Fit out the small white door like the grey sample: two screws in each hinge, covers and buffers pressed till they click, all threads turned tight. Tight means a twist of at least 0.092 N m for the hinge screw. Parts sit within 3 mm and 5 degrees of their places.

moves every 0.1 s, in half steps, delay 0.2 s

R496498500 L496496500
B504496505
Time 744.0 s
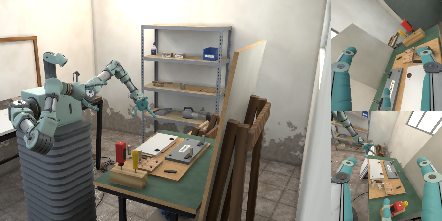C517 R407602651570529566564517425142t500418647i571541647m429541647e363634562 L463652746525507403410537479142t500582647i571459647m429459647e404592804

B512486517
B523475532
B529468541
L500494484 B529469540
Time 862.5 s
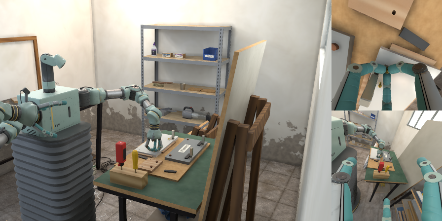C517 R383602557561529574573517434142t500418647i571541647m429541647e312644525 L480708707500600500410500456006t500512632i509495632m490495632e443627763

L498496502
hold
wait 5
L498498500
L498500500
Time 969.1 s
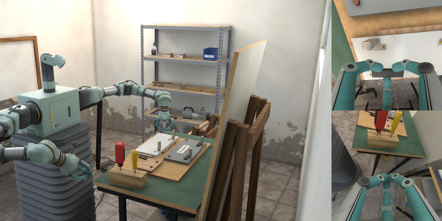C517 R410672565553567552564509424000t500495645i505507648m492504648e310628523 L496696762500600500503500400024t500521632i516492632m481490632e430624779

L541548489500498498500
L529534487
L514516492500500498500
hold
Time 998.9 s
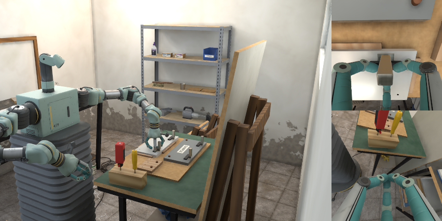C517 R410672565553567552564509424000t500495645i505507648m492505649e310628523 L481709713502600499508499400034t500524628i522484628m479488632e440630768

hold
hold
L494522509
L494510509
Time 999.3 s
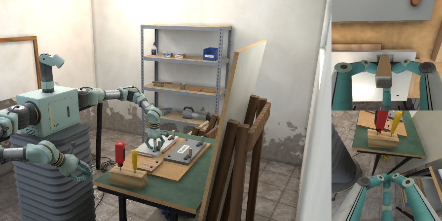C517 R410672565553567552564509424000t500495645i505507648m492505649e310628523 L481709713502600499508498400028t500522627i520486627m482490631e440631768

L494498509
L494488509
L489484506t500500502i499501502
L481478503t500500501i500500501m499500500
L465468494t500503502i503499502m495497502
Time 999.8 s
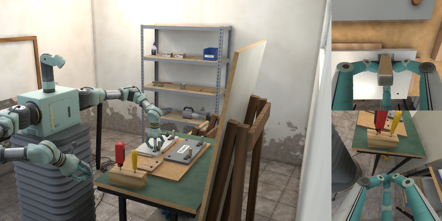C517 R411672565553567552564509424000t500495645i505507648m492505649e310628523 L481708713500600500508500400029t500523631i520488630m482490631e439630768

L450462483t500498502i499501502m500500502
L442458461t500499501i500500501m501500501
L444460441t500496498i496502498m505503498e518486481
L462470416t500499500i499500500m501500500
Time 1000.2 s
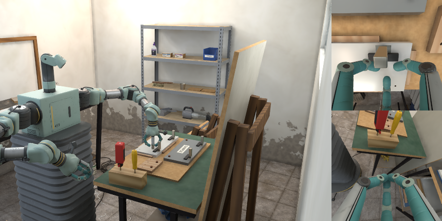C517 R410672565553567552564509424000t500495645i505507648m492505649e310628523 L475703712500600500508500400031t500523633i521488632m480489632e438628770

L484482399t500497499i497502499m502501499
L512496388t500500501i500500501m499499501
L534506388i499501500m502501500
L553520396i500500501m499500501
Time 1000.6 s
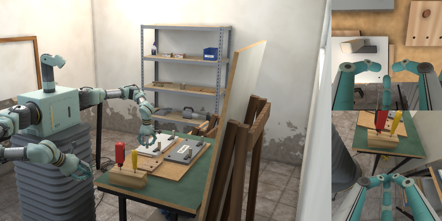C517 R410672565553567552564509424000t500495645i505507648m492505649e310628523 L469698697500600500508500400025t500520632i518489631m483490631e446627760

L564526404i500500501
L564528418
L555526435
L536520456
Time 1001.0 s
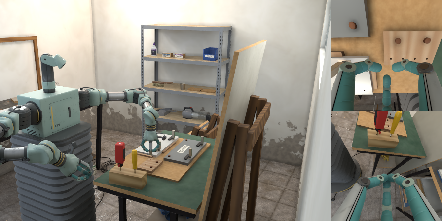C517 R411672565553567552564509424000t500495645i505507648m492505649e310628523 L479702679499600500508500400025t500521632i518490632m482490632e455630742

L521514475
L508506489
hold
hold
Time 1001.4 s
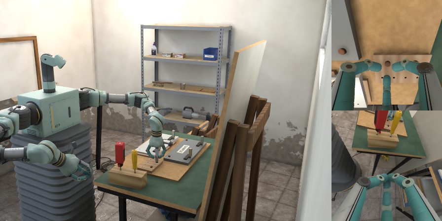C517 R410672565553567552564509424000t500495645i505507648m492505649e309628523 L485706671499600500508500400026t500521632i518490632m482490632e457632734

hold
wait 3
L500502502
L500508502
L500514500
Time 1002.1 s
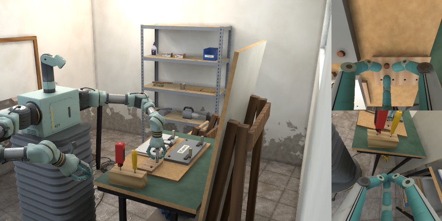C517 R410672565553567552564509424000t500495645i505507648m492505649e309628523 L485706671500600500508500400026t500521632i518490632m482490632e457632734

Ri494495497 L498518500
L498518500
L498514502
L498508502
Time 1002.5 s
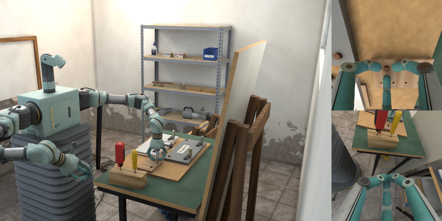C517 R410672565553567552564509424000t500495645i505507648m492505649e310628523 L486709671499600500508500400026t500521632i518490632m482490632e457634733

hold
Ri495496497
Lt500495500i496502500m504502500
hold
hold
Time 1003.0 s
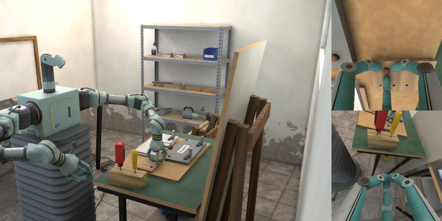C517 R410672565553567552564509424000t500495645i505507648m492505649e310628523 L486710671500600500508500400025t500521632i518490632m482490632e457635733

Lt500496500i496502500m504502500
Li496502501m504502501
Lt500497501i496502501
Lt500496500i496502500m504502500
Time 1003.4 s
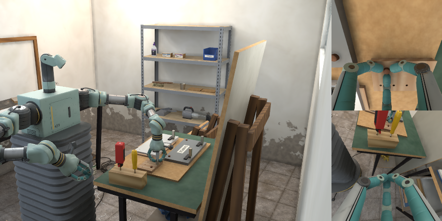C517 R410672565553567552564509424000t500495645i505507648m492505649e310628523 L486710671500600500508500400015t500515632i513492632m487492632e457635733

Lt500496500i501500500m500499500
Lt500499499i498502498m503501498
Lt500498497i495503496m505503496
Lt500499498
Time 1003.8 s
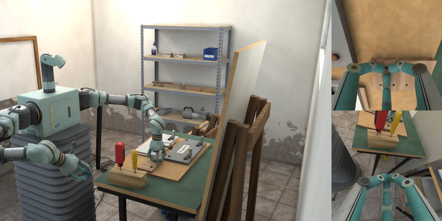C517 R410672565553567552564509424000t500495645i505507648m492505649e310628523 L485710671500600500508500400010t500512633i512493633m488493633e457635733

Lt500498498
Li495503498m505503498
hold
Rm506499497
